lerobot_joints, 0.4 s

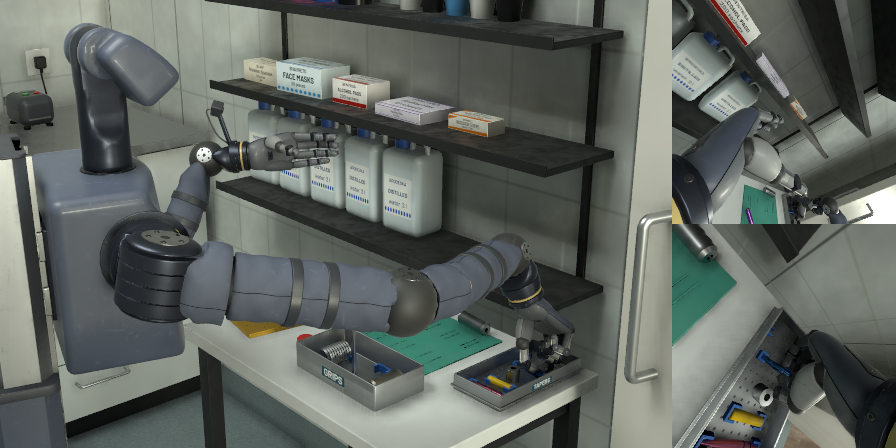R joints 77 15 -82 50 57 -73 19, 701 -163 808, -22 -34 -91, 93 20 -30, 4, tips 18 32 107, 19 59 108, 6 44 67, -10 42 59, -21 41 54. L joints 11 24 38 122 77 -64 64, 500 349 1108, 49 -86 9, -87 -50 0, 96, tips 15 12 123, 21 -106 124, 4 -106 125, -13 -107 122, -28 -104 102. Torso joints 619. Camera -145 -1388 1589, 35 88 -33, 93 -37 -2
{"right_j1.pos": 77.4, "right_j2.pos": 14.9, "right_j3.pos": -82.2, "right_j4.pos": 49.9, "right_j5.pos": 56.7, "right_j6.pos": -72.7, "right_j7.pos": 18.9, "right_grip.pos": 5, "right_thumb_x.pos": 17.6, "right_thumb_y.pos": 32.3, "right_thumb_z.pos": 106.7, "right_index_x.pos": 19.0, "right_index_y.pos": 58.9, "right_index_z.pos": 108.0, "right_middle_x.pos": 6.3, "right_middle_y.pos": 44.4, "right_middle_z.pos": 66.7, "right_ring_x.pos": -9.8, "right_ring_y.pos": 41.7, "right_ring_z.pos": 59.5, "right_little_x.pos": -21.2, "right_little_y.pos": 40.6, "right_little_z.pos": 53.8, "left_j1.pos": 11.3, "left_j2.pos": 24.5, "left_j3.pos": 38.1, "left_j4.pos": 122.3, "left_j5.pos": 77.4, "left_j6.pos": -64.3, "left_j7.pos": 64.2, "left_grip.pos": 100, "left_thumb_x.pos": 15.0, "left_thumb_y.pos": 12.0, "left_thumb_z.pos": 123.1, "left_index_x.pos": 21.1, "left_index_y.pos": -105.6, "left_index_z.pos": 124.2, "left_middle_x.pos": 4.0, "left_middle_y.pos": -106.2, "left_middle_z.pos": 125.3, "left_ring_x.pos": -12.6, "left_ring_y.pos": -106.9, "left_ring_z.pos": 121.5, "left_little_x.pos": -28.1, "left_little_y.pos": -104.4, "left_little_z.pos": 102.2, "t1.pos": 618.7}

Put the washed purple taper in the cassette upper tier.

{"right_j1.pos": 79.2, "right_j2.pos": 17.5, "right_j3.pos": -81.8, "right_j4.pos": 57.4, "right_j5.pos": 57.8, "right_j6.pos": -73.8, "right_j7.pos": 15.7, "right_grip.pos": 4, "right_thumb_x.pos": 17.6, "right_thumb_y.pos": 32.9, "right_thumb_z.pos": 106.0, "right_index_x.pos": 18.0, "right_index_y.pos": 61.1, "right_index_z.pos": 108.0, "right_middle_x.pos": 6.3, "right_middle_y.pos": 43.3, "right_middle_z.pos": 72.0, "right_ring_x.pos": -9.7, "right_ring_y.pos": 40.6, "right_ring_z.pos": 64.2, "right_little_x.pos": -21.2, "right_little_y.pos": 38.6, "right_little_z.pos": 56.8, "left_j1.pos": 11.2, "left_j2.pos": 24.4, "left_j3.pos": 38.1, "left_j4.pos": 122.3, "left_j5.pos": 77.4, "left_j6.pos": -64.3, "left_j7.pos": 64.1, "left_grip.pos": 100, "left_thumb_x.pos": 15.0, "left_thumb_y.pos": 12.0, "left_thumb_z.pos": 123.1, "left_index_x.pos": 21.1, "left_index_y.pos": -105.6, "left_index_z.pos": 124.2, "left_middle_x.pos": 4.0, "left_middle_y.pos": -106.2, "left_middle_z.pos": 125.3, "left_ring_x.pos": -12.6, "left_ring_y.pos": -106.9, "left_ring_z.pos": 121.5, "left_little_x.pos": -28.1, "left_little_y.pos": -104.4, "left_little_z.pos": 102.2, "t1.pos": 619.1}
